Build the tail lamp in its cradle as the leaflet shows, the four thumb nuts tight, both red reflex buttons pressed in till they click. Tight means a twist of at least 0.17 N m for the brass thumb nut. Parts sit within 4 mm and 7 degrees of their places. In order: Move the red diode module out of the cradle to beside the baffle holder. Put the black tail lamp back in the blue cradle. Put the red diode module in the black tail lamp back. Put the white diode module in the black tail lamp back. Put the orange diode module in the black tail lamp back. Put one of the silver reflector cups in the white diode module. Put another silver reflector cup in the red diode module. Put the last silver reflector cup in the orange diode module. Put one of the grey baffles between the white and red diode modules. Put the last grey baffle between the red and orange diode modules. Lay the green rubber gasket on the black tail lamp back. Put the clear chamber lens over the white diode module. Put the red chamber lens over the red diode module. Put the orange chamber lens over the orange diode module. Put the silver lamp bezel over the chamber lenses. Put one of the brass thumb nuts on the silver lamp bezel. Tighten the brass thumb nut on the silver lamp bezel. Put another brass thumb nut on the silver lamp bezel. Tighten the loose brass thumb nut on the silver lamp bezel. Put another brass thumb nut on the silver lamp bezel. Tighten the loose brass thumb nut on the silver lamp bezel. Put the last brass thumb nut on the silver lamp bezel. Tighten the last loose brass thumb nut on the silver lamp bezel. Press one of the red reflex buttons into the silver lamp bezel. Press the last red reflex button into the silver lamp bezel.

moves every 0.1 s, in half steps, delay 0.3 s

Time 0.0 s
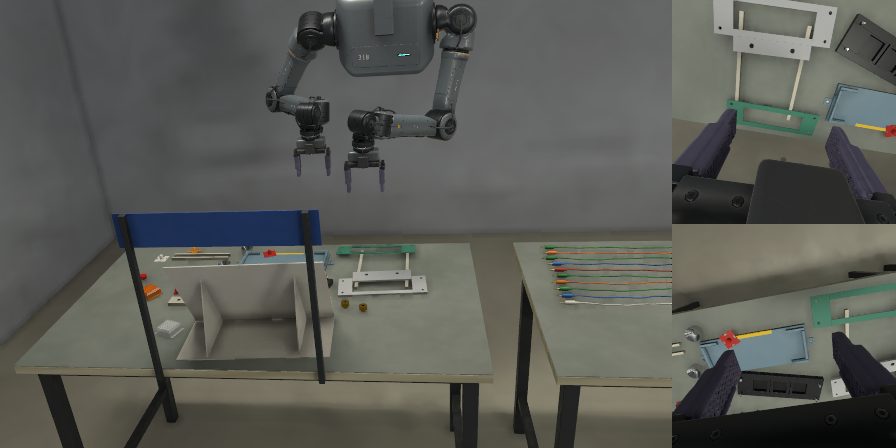C524 R467672743500600500599500488094e436619819 L510669687500600500401500512094e577635745

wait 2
R499498494498498501500
R500498485496494502500
R500496476494488505500
R502494466490484507500
R502492457488480508500
R505490449487476510500
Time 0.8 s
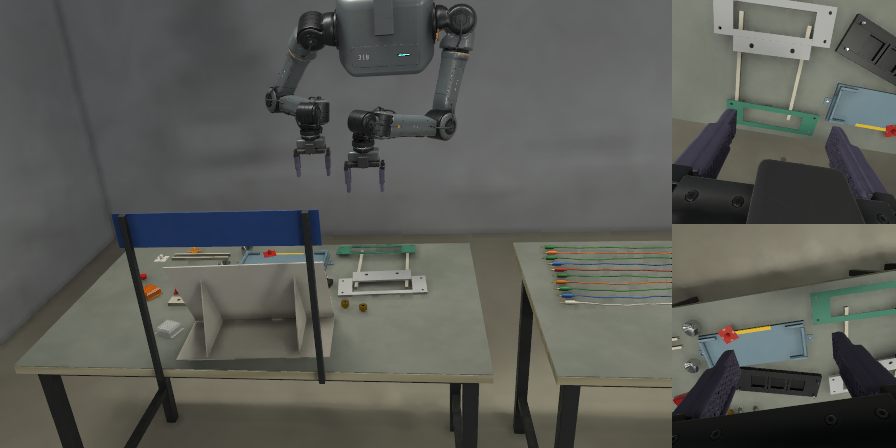C524 R467671740498600497600502493094e435620817 L510669687500600500401500512094e577635745

R505486440484472512500
R506482433480468514500
R512478431478464515500
R514476427479460516500
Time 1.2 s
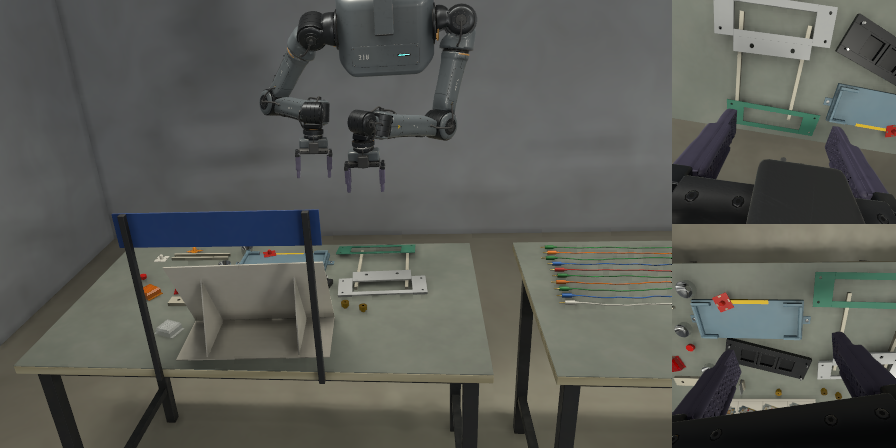C524 R468669728491599486599510511094e430620809 L510669687500600500401500512094e577635745

R518474425477458517500
R523472425475456518500
R524470429476452520500
R527472435477450522500
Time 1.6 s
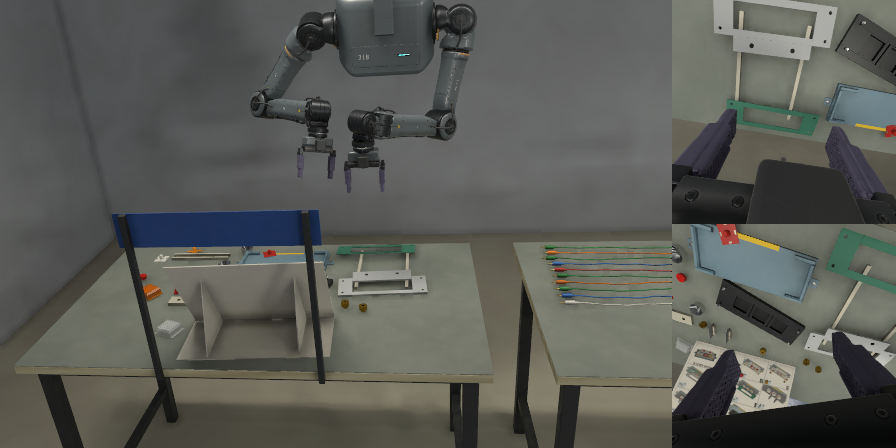C524 R471664712486593467589527536094e422619797 L510669687500600500401500512094e577635745

R528476443479448521500
R523480450482446522500
R522488463487448524500e467460458
R511492473489448525500e461448454
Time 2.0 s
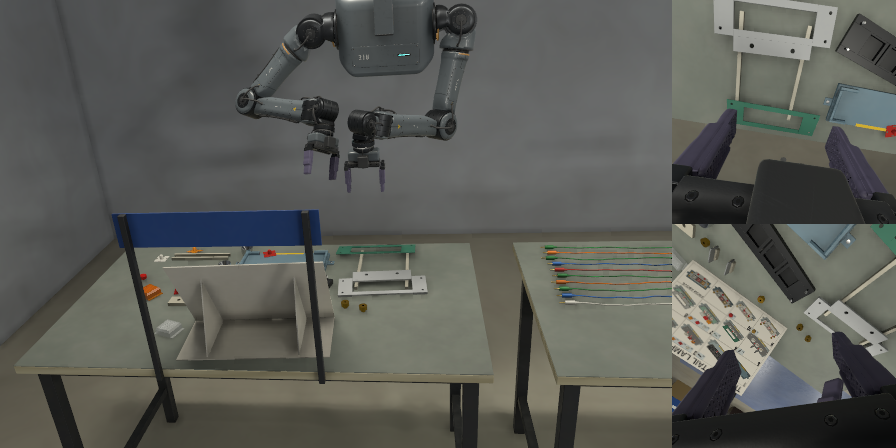C524 R476658697487583446564549560094e412612782 L510669687500600500401500512094e577635745

R498500481494448525500e462442460
R489510492498452525500e465440468
R482512495502456523500e469436471
R476512496504460518500e471436476
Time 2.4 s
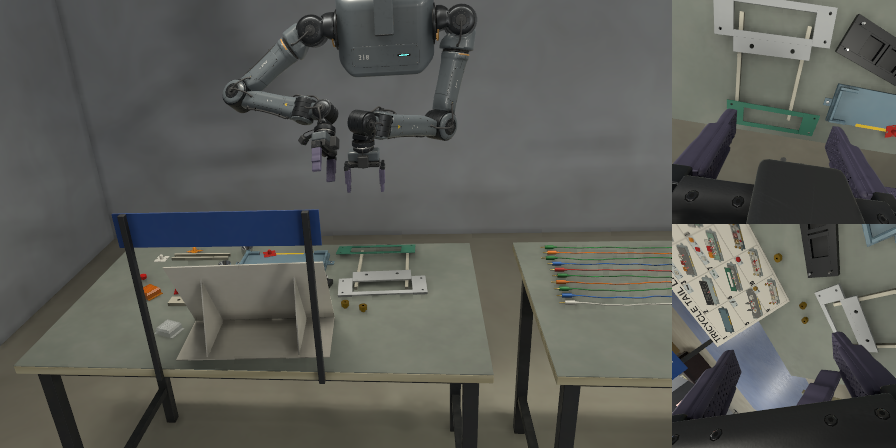C524 R478656690496577436526563574094e404602772 L510669687500600500401500512094e577636745

R467512500508464516500e474436481
R457514507512468516500e476438487
R446516512514474516500e480440494
R436516519518478514500e481442502
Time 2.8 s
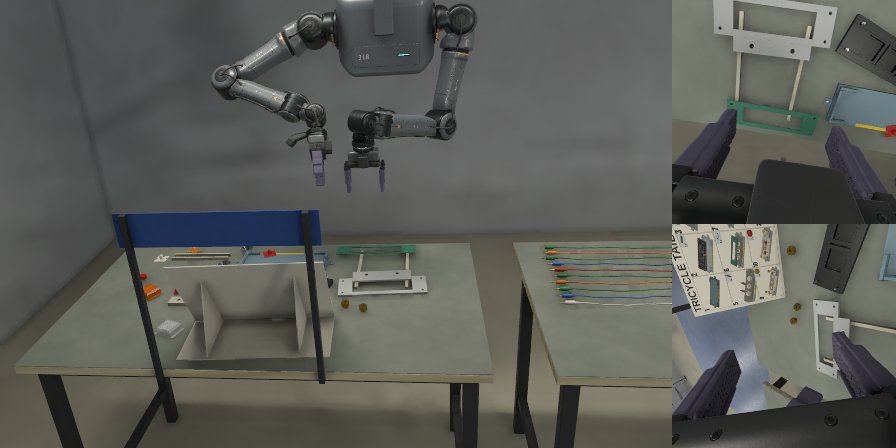C524 R473658689503578438492562578094e397588767 L510669687500600500401500512094e577635745

R430512526521482512500e484444508
R426508530521486512500e486446513
R424506536523490511500e488452517
R424504540524496509500e493460519
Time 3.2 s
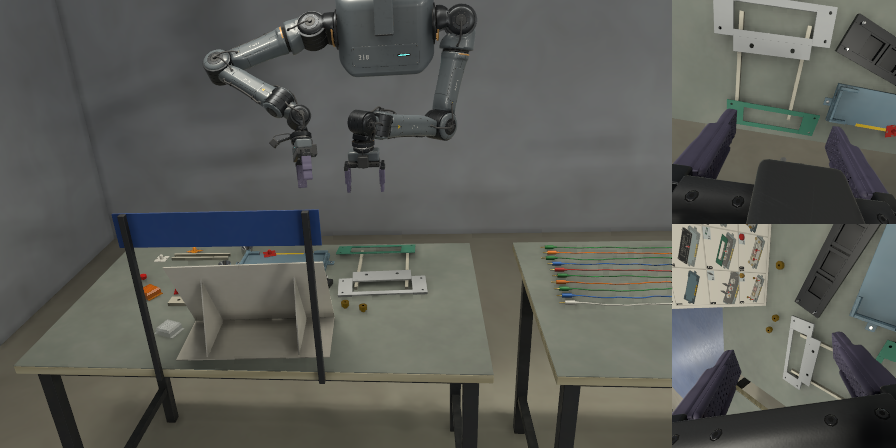C524 R459662693504586450471549582094e393574767 L510669687500600500401500512094e577635745

R427500543524500509500e490466522
R432496547525500506500e492470526
R439496548523502502500e494474529
R443494549521506503500e497480526
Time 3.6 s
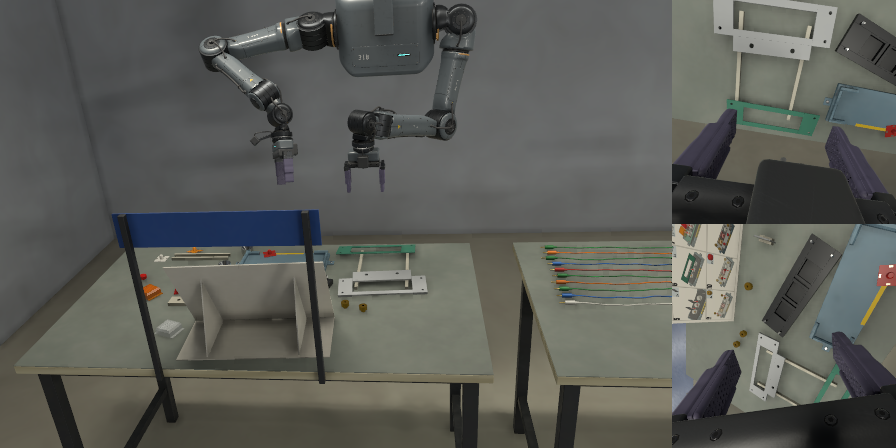C524 R442662702500594466464532588094e391565772 L510669687500600500401500512094e577635745

R452494549521508501500
R459494545520508500500
R466492545519506498500
R472492540516506497500
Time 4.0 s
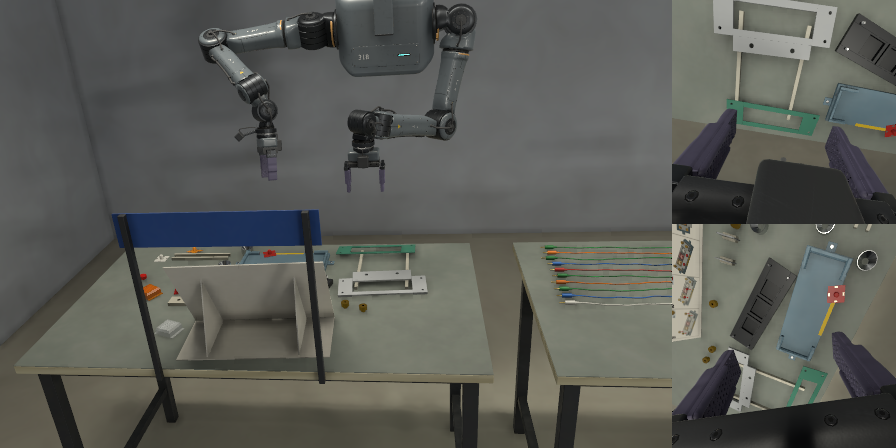C524 R430661713497598482467516593094e390560779 L510669687500600500401500512094e577635745

R477494535513506499500
R483494530511506499500
R489494525510506498500
R491496518508504498500
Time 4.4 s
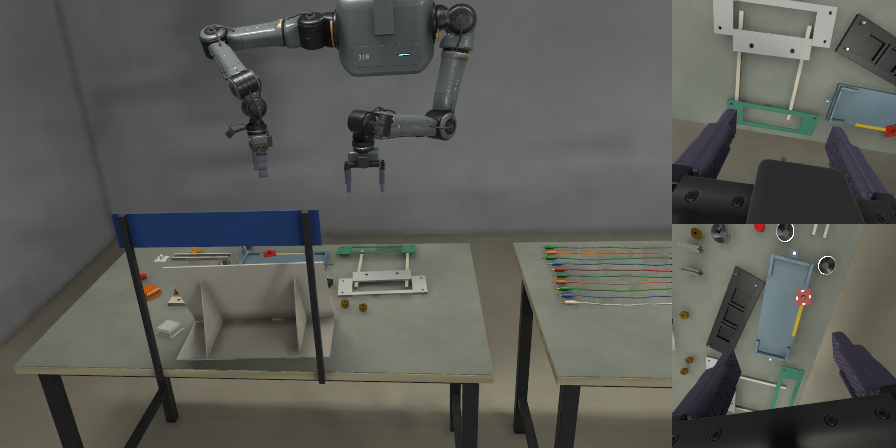C524 R423659723499600494472506596094e390558783 L510669687500600500401500512094e577635745

R494498511504502500500e501504506
R497500508502502499500e500504504
R499500503e501500502
Re501502497
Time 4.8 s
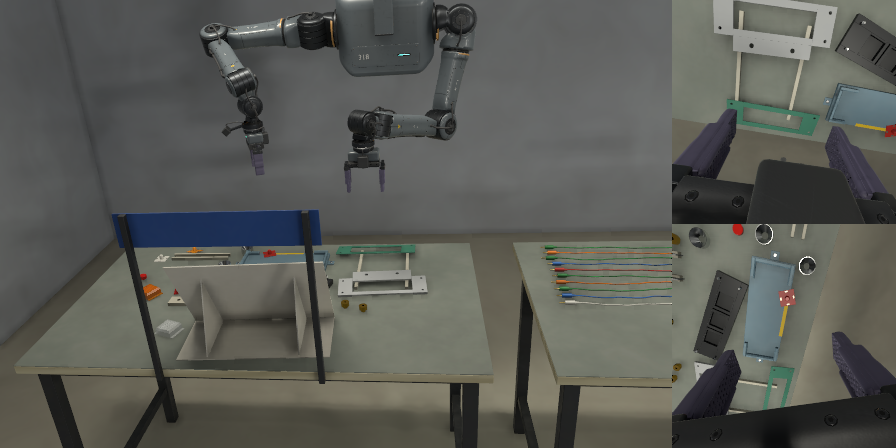C524 R421658727500600499475500597094e390558785 L510669687500600500401500512094e577636745

hold
hold
L514496493
L533492485497498499500
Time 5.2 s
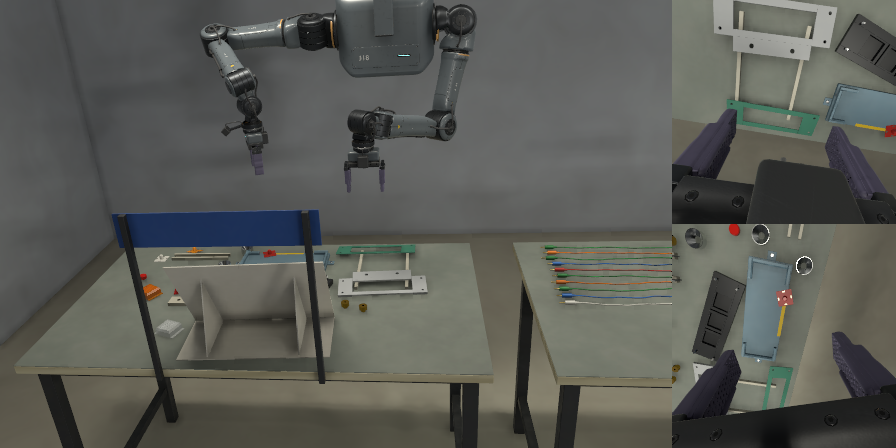C524 R421658727500600500476500597094e390558786 L510669687500600500401500512094e577636745

L560486472493494499500
L585480460490492498500
L605474451490492498500
L612472448489490496500
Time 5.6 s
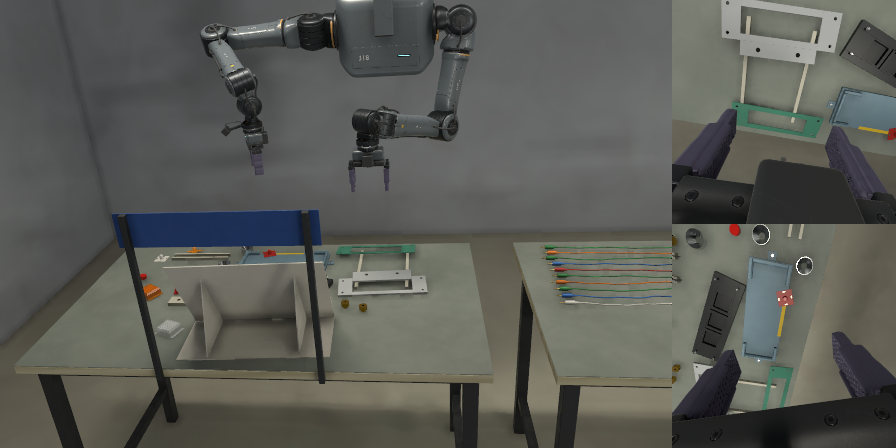C524 R421658727500600500476500597094e390558786 L518667684500600497400501510094e582637744

L616472446488490497500
L617472443488490497500
L616472446488490497500
L616470446488490497500
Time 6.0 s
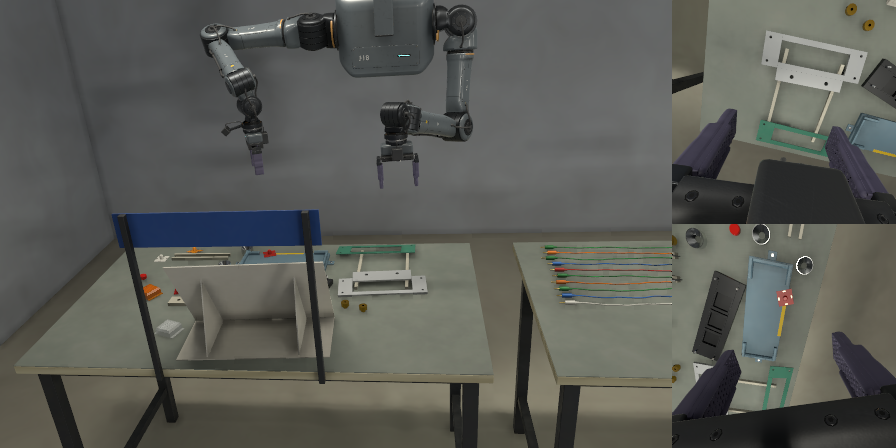C524 R421658727500600500476500597094e390558786 L542661672502599489400503502094e594638744

L616470446488490499500
L615470444487490500500
L616470446486490498500
L616470446488490497500e494498492
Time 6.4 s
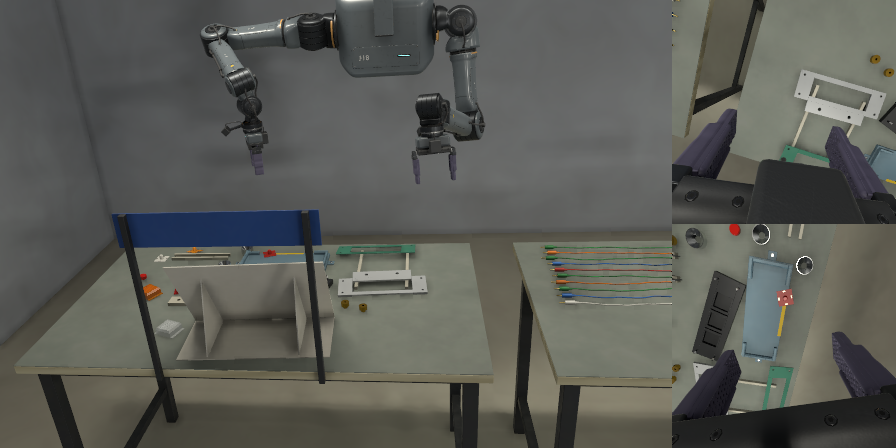C524 R421658727500600500476500597094e390558786 L568654660504598480400503494094e602638744

L615470444488490499500e474498486
L613472445487492500500e480494476
L616472446486492498500e498490468
L613472445487490500500e513488461
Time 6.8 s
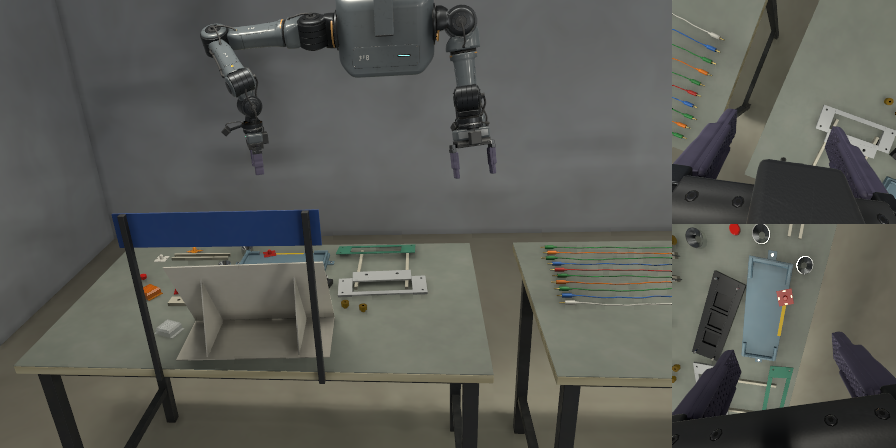C524 R421658727500600500476500597094e390558786 L594647647506596471401503487094e602637742

L606472448487490500500
L593474454488492499500
L567482469493494499500
L539490480496496500500
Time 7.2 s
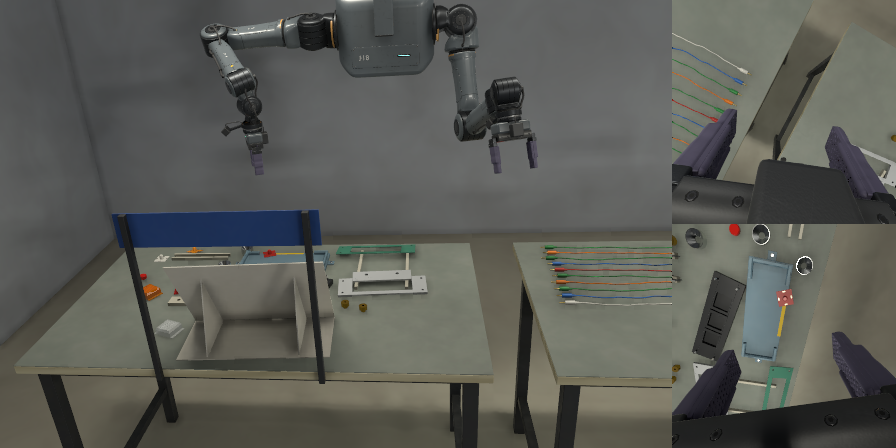C524 R421658727500600500476500597094e390558786 L619641636509592462402501480094e602635734

L517496490
hold
hold
hold
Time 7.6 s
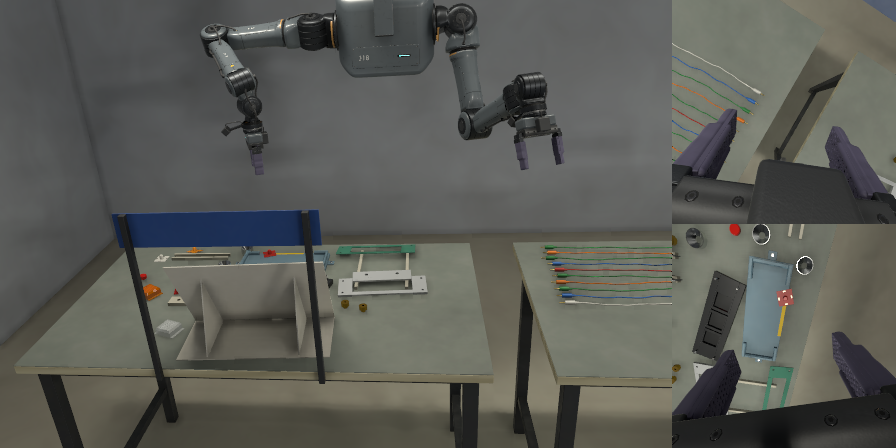C524 R421658727500600500476500597094e390558786 L629638631510591459403500477094e604633729

hold
hold
R500504500 L500504500
R500512500e499512498 L500512500e500512500
R500522500e500524500 L500522500e500524500
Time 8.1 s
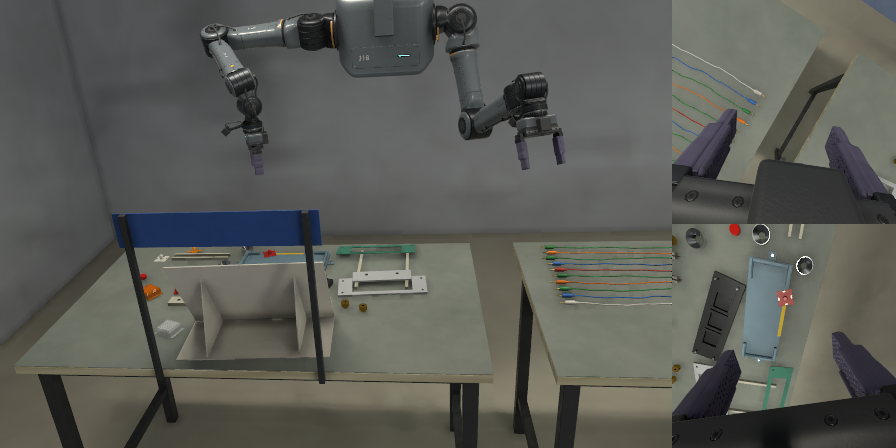C524 R421658727500600500476500597094e390558786 L629638631510591459403500477094e604633729

R501530502e500532500 L500530500e500532500
R500536500e500536500 L500536500e500536500
R500544500e499540498 L500544500e499540503
R500550500e500542496 L500550500e498542505
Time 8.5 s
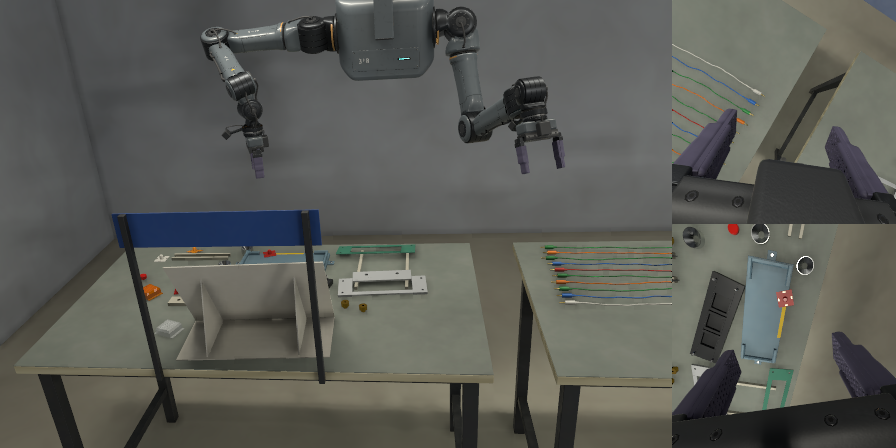C524 R421663727500600500476500597094e390562786 L629643631510591459403500477094e604637730

R500544500e501542497 L500546500e499542503
R501540502e500542500 L498542501e501542502
R500540500e500540500 L500540500e500542500
R500540500e500540500 L500540500e500540500
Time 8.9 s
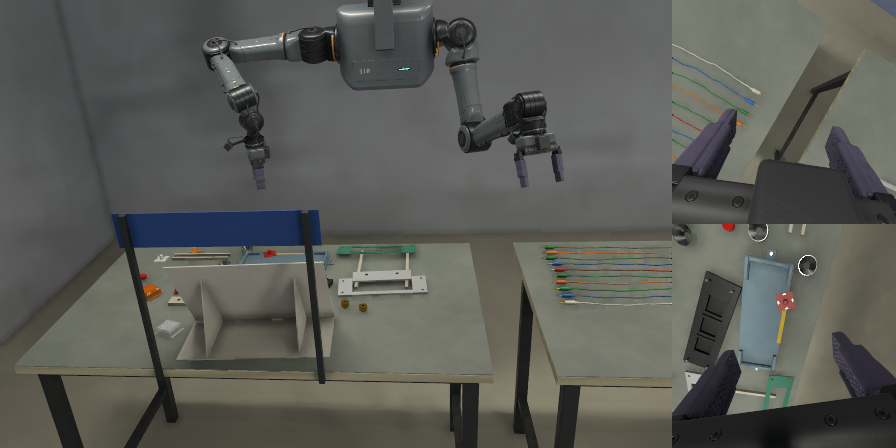C524 R421673727500600500476500597094e390571785 L629653630510591459403500477094e604646730

R501542502e500542500 L500540500e500540500
R499540498e499540498 L500542500e501540502
R500540500e499540498 L500540500e500540500
R500538500e500540500 L500538500e499540498
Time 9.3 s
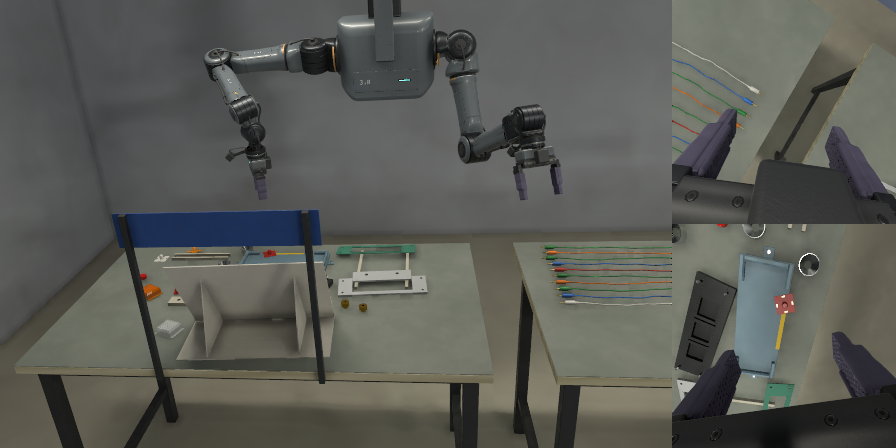C524 R421683727500600500476500597094e390581785 L629662630510591459403500477094e604656730

R500540500e500542500 L500540500e500540500
R501540502e500540500 L500538500e500540500
R500540500e499540498 L500540500e500540500
R501540502e500540500 L500540500e500540500
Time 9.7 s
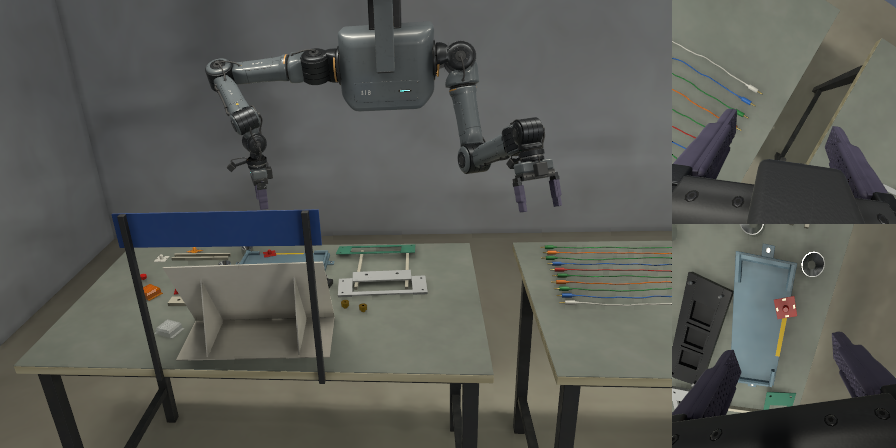C524 R421692727500600500476500597094e390590785 L629671630510591459403500477094e604664730

R500540500e500540500 L500542500e499540503
R500538500e500540500 L500538500e500540500
R499538498e500540500 L500538500e500540500
R500538500e500540500 L500538500e500540500
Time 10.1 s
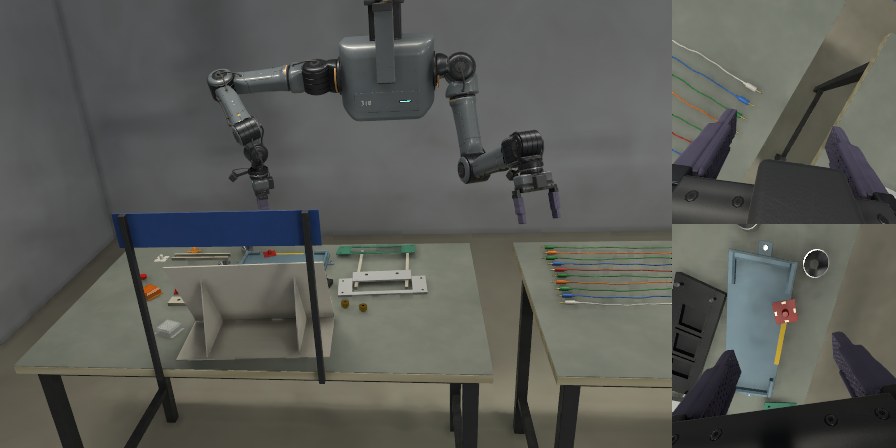C524 R421701727500600500476500597094e390598785 L629681630510591459403500477094e604673730

R500538500e500540500 L500538500e500540500
R501540502e500540500 L500540500e500540500
R500540500e500540500 L500540500e500540500
R500542500e499540498 L500542500e498540501
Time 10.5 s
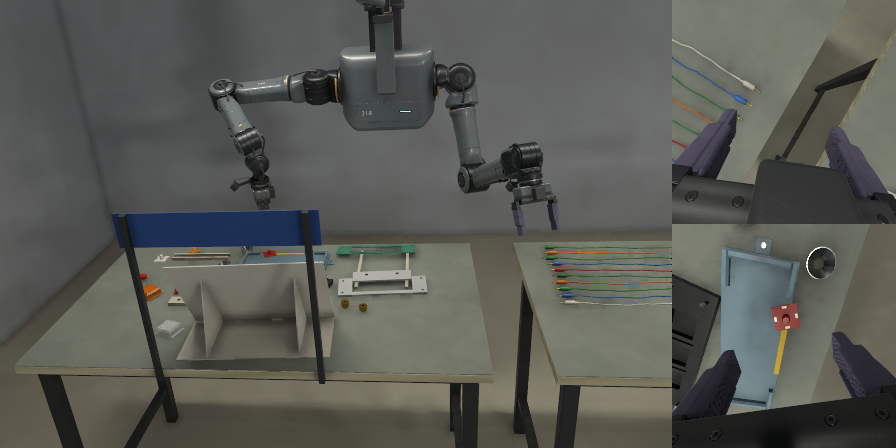C524 R421709727500600500476500597094e390607785 L629689631510591459403500477094e604682730

R500538500e500540500 L500538500e500540500
R500538500e500540500 L500538500e500540500
R500538500e500540500 L500538500e500540500
R500536500e500540500 L500536500e499540498
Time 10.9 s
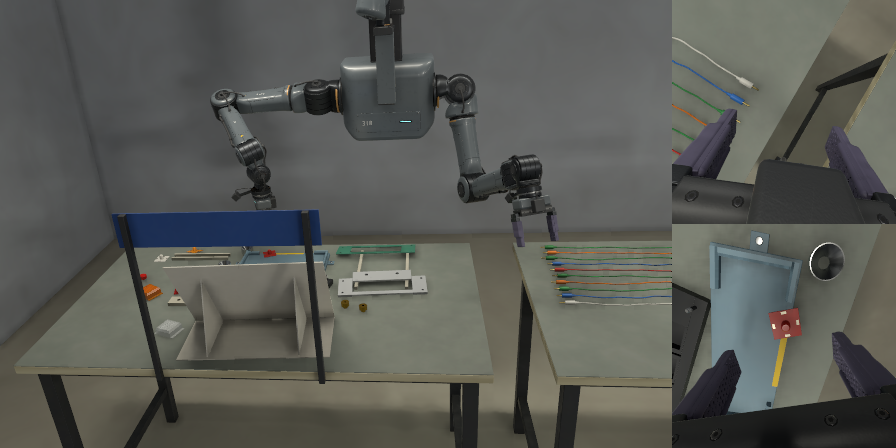C524 R421718727500600500476500597094e390616785 L629698630510591459403500477094e604691730

R500528500e500538504 L500528500e500538496
R500518500e499526503 L500518500e500526496
R500510500e500512500 L500508500e500512500
hold
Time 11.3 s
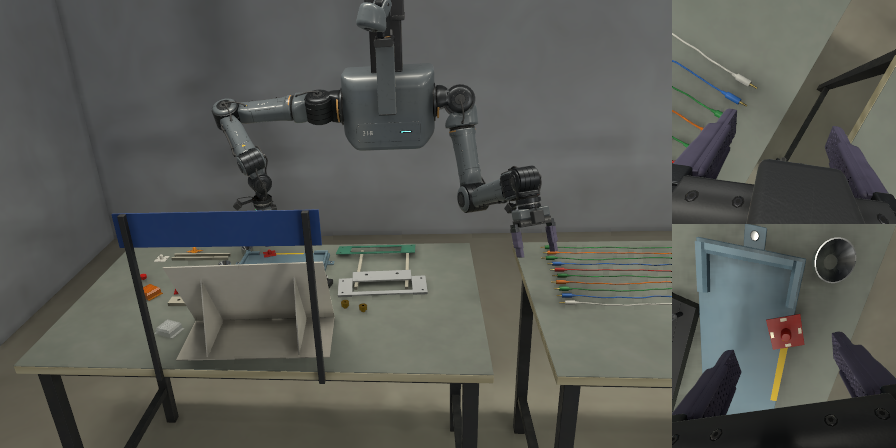C524 R421726727500600500476500597094e390625786 L629706631510591459403500477094e604700730

hold
hold
L500502500
hold
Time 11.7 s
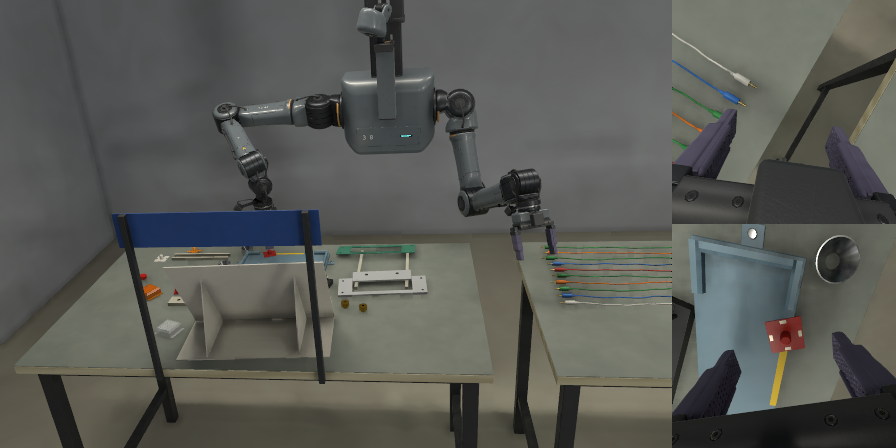C524 R421727727500600500476500597094e390626786 L629707631510591459403500477094e604701729

R500504500500500500460
R500512500500500500460
R501518502500500500460
R500518504
R499514503500500500460
R500508500500500500460
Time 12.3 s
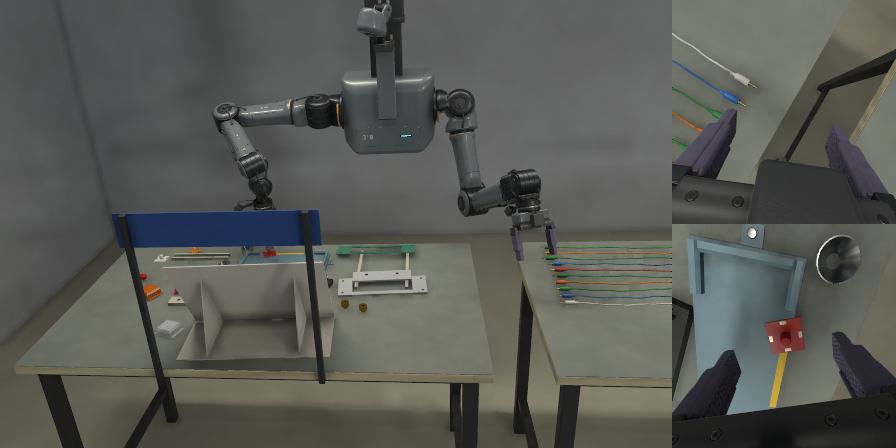C524 R421729727500600500476500597094e390627785 L629707631510591459403500477094e604701730

R500510500500500500467
R500522500
R500530500
R500530500
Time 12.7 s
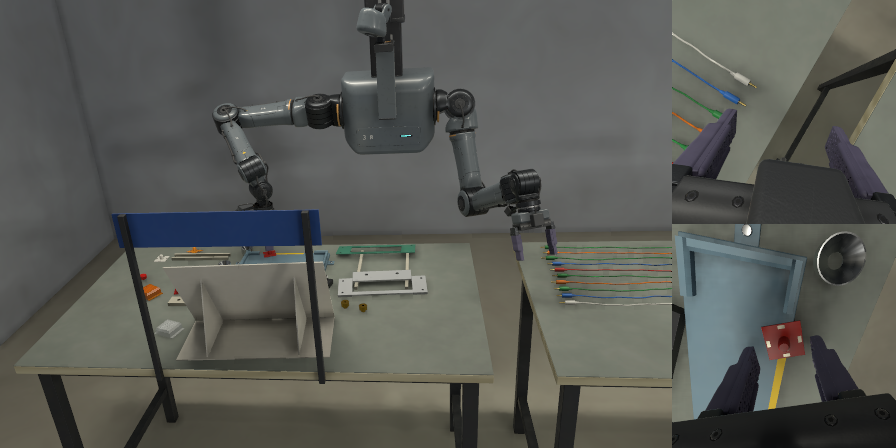C524 R421731728500600500476500597039e390627784 L629707631510591459403500477094e604701730

R500520500
hold
hold
R500500500500500500479
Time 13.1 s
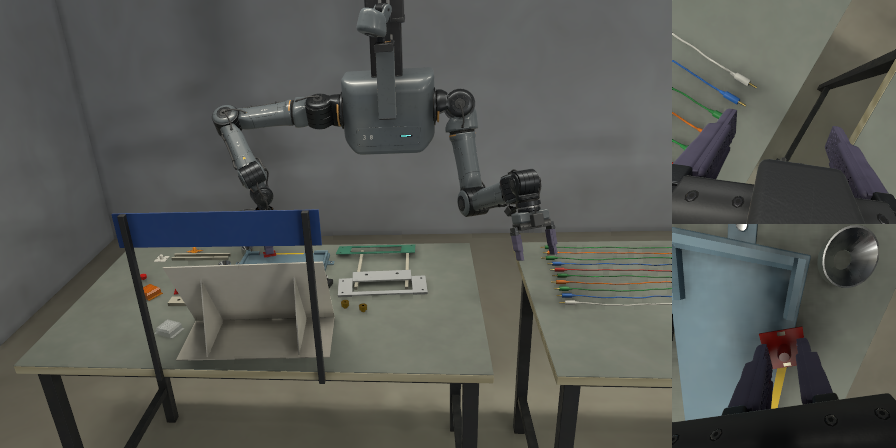C524 R421737728500600500476500597028e390629782 L629707631510591459403500477094e604701730

hold
hold
hold
hold
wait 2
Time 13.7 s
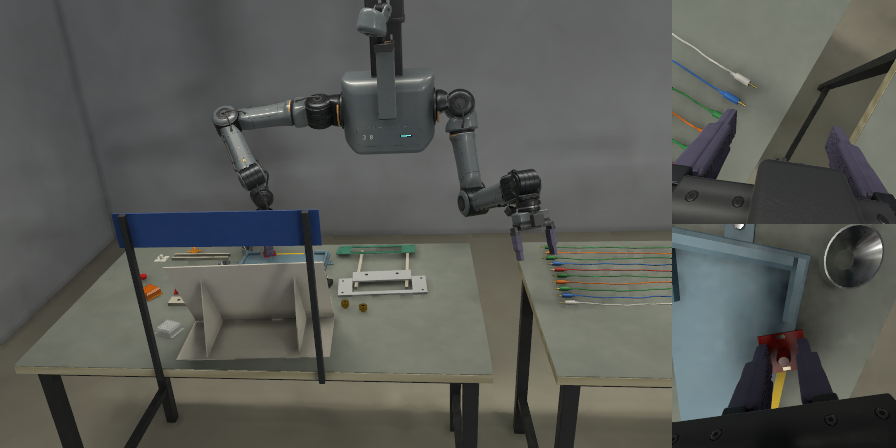C524 R421738728500600500476500597021e390629782 L629707631510591459403500477094e604701730

hold
R502486499
R501468497
R501440488500502500500
R503422472500504500500
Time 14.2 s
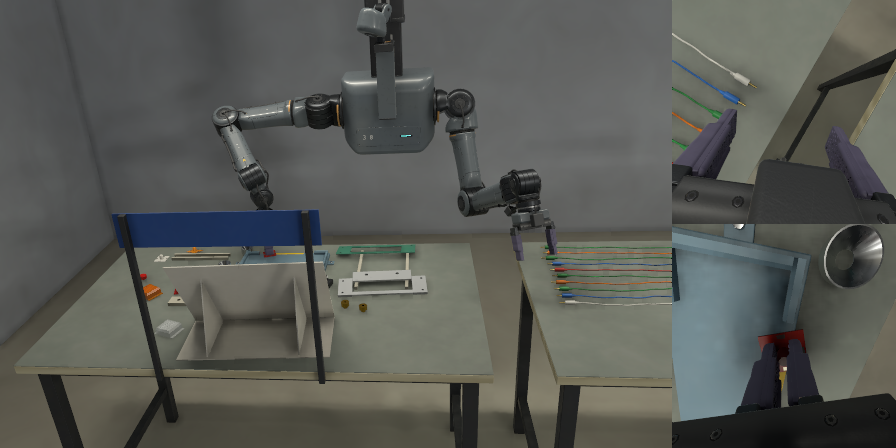C524 R421737728500600500476500597013e390629782 L629707631510591459403500477094e604701730

R507440435502510499500
R514468397502514499500
R519486374501516502500
R519496374501516502500e520518378
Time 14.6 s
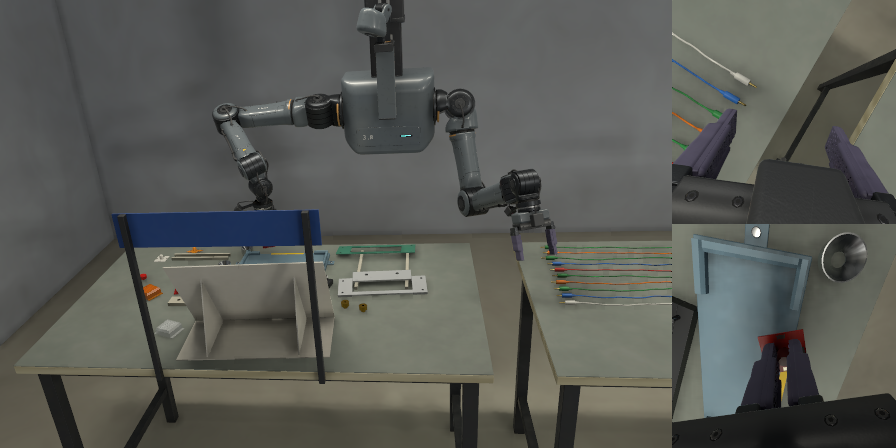C524 R422724723500600499478501598013e390627780 L629707631510591459403500477094e604701730

R518502377500516500500e528510385
R517502375498518501500e536496388
R517500375498518501500e545484388
R517500375498516501500e555478391
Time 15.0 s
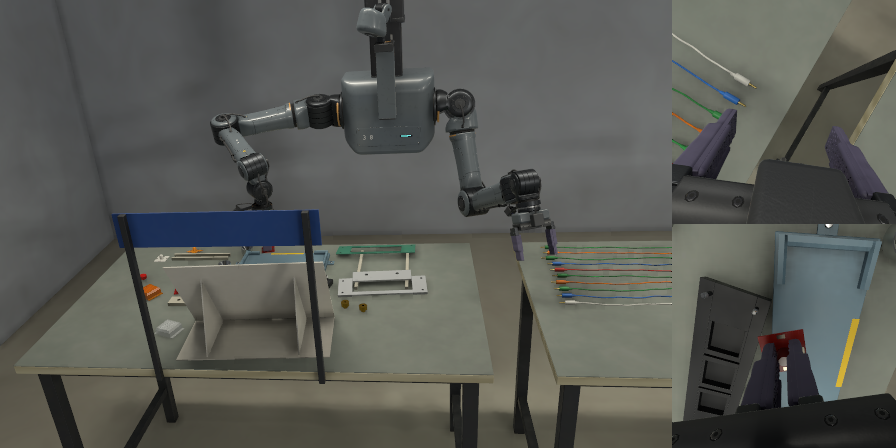C524 R425721696500600501490499600013e394631754 L629707630510591459403500477094e604701730

R516510378500516500500e566488392
R515524385498516501500e571510405
R510552418498512501500e561528432
R507576455498506501500
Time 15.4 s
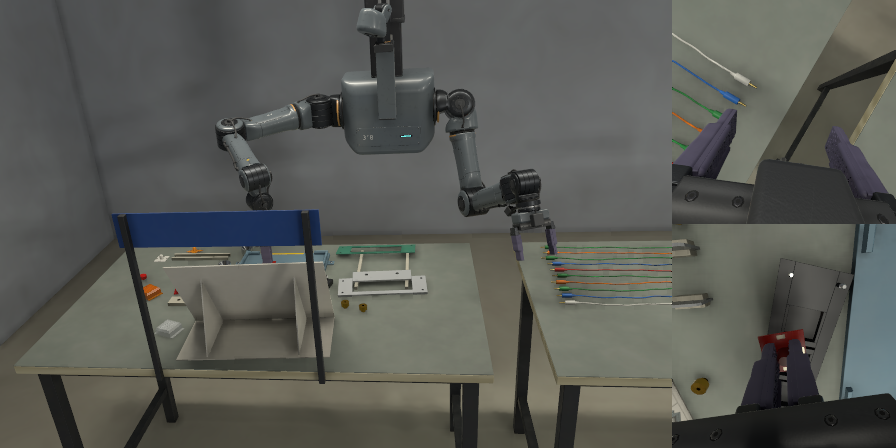C524 R429722669500600501504499600013e406628729 L629707630510591459403500477094e604701730

R503568483
R499546498
R497522504500500500500
hold
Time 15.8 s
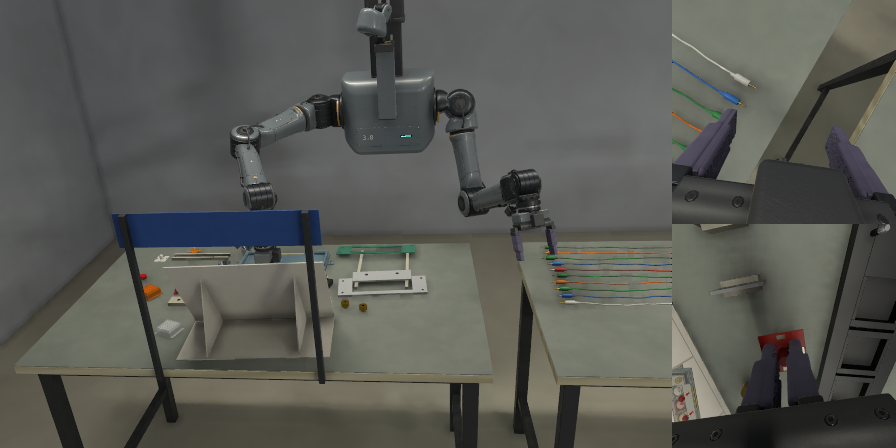C524 R431732653500600501511499599013e416633718 L629707630510591459403500477094e604702729

hold
hold
R500502500
R500504500
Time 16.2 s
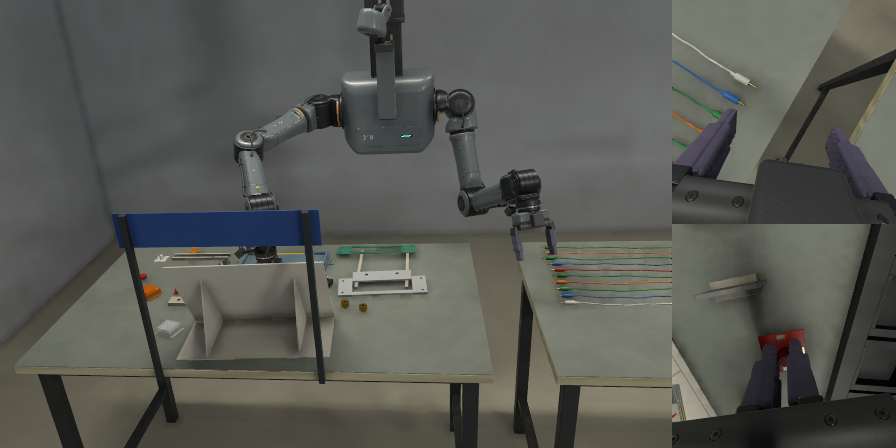C524 R431738653500600500511500599013e418637717 L629707631510591459403500477094e604702729

R500506500
R498508501
R500510500
R500510500
R500508500
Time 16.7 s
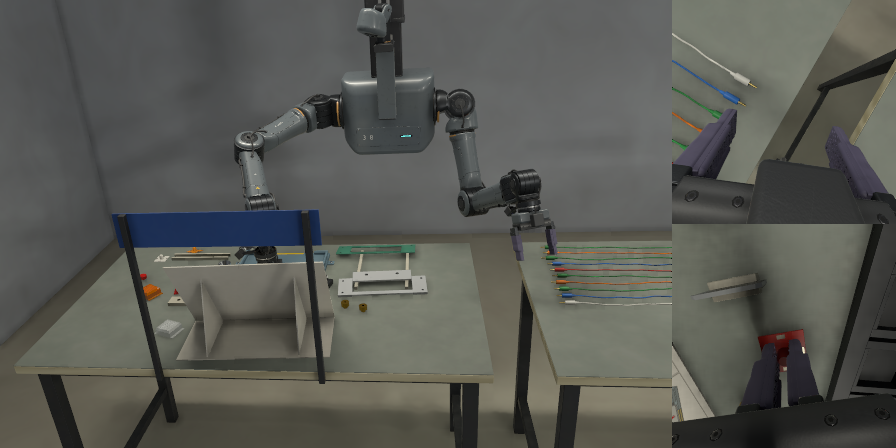C524 R431739653500600500511500599013e418637717 L629707631510591459403500477094e604702729

R500506500500500500514
hold
hold
hold
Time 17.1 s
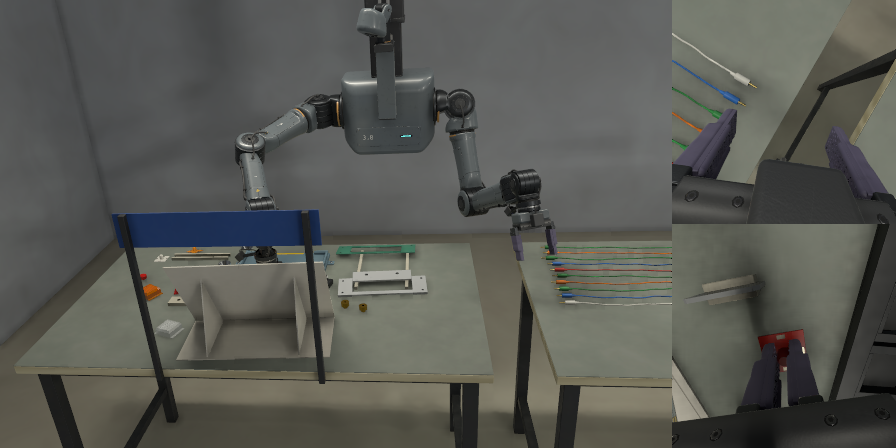C524 R431741653500600500511500599013e418638717 L629707631510591459403500477094e604702729

hold
hold
hold
hold
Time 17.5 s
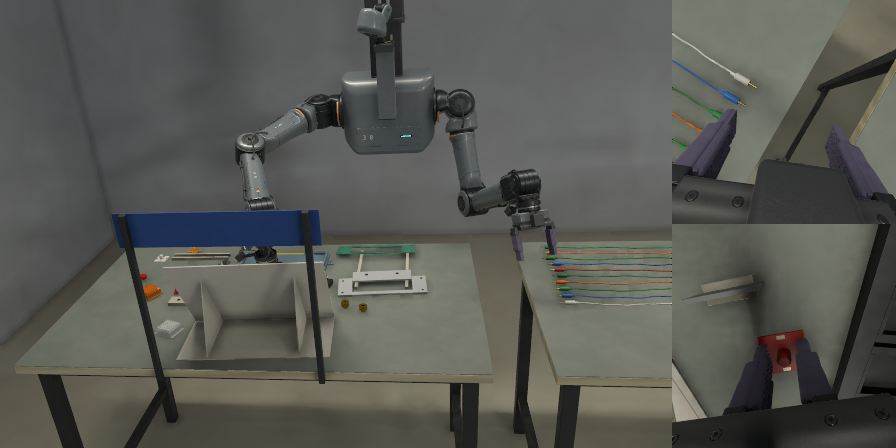C524 R431741653500600500511500599027e419638717 L629707631510591459403500477094e604702729

R500486500
R501466502
R503440507500502500500
R509422520500508500540
R526430552500520500540
R542454586502528499540e450480554
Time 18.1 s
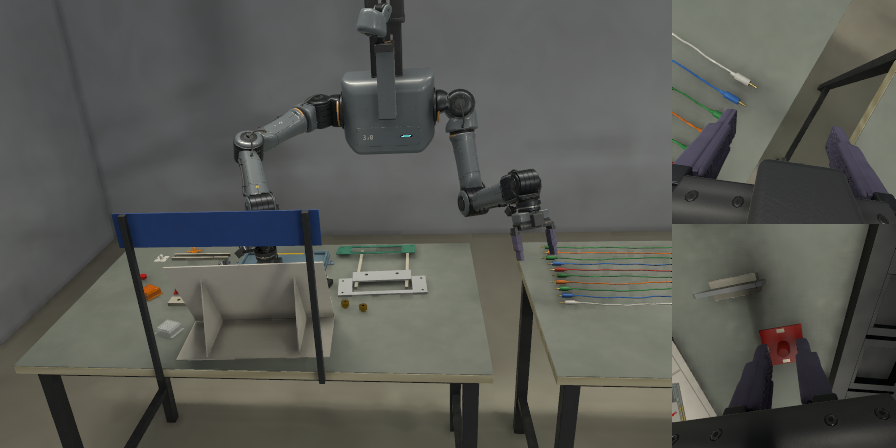C524 R431734654500600500512500599027e416635719 L629707631510591459403500477094e604702729

R547486595502530499540e459492550
R541508583500528500540e470504540
R526522552500518500540
R510528522502508499540
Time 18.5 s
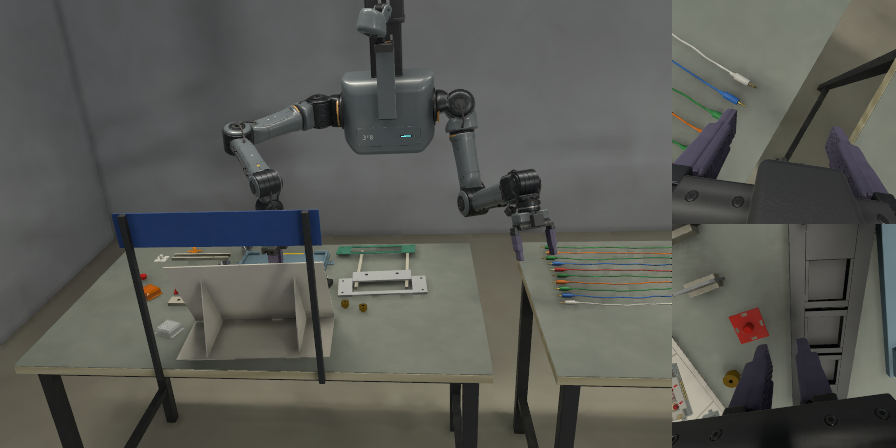C524 R439723669500600500530500595038e406630729 L629707631510591459403500477094e604701730

R504518503502502499528
hold
hold
hold
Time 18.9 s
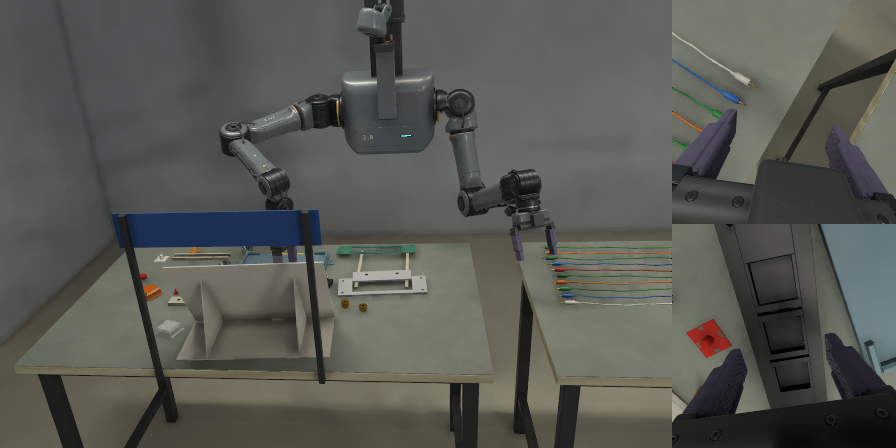C524 R443728676500600500538500592094e405632732 L629707631510591459403500477094e604701730

R500514500
R501530502
R499548503
R501558502
R501548502
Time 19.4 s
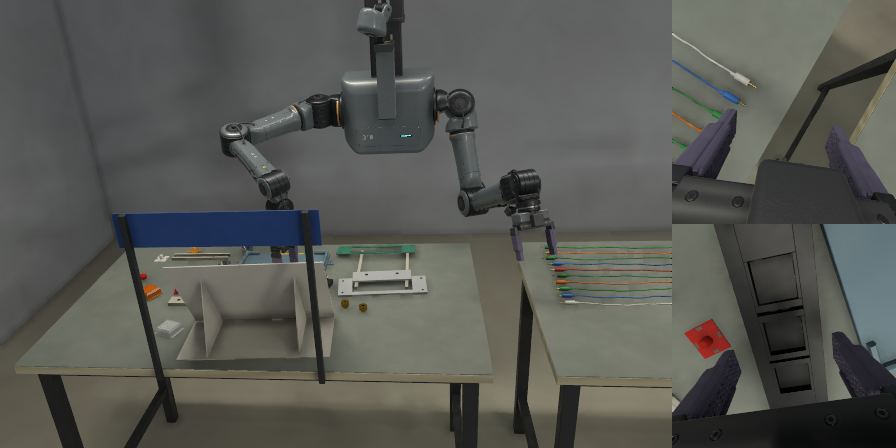C524 R443730676500600500538500592094e405634731 L629707631510591459403500477094e604701730

R500528500
R500512500
hold
hold
